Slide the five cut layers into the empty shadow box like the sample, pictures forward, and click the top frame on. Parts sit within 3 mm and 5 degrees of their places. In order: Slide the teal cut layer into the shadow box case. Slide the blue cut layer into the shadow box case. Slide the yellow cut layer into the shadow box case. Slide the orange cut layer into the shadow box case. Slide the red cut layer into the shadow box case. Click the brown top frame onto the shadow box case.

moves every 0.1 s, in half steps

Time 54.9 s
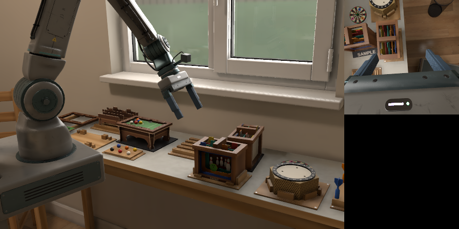C517 R512589536543585471445500416110e438474520

done
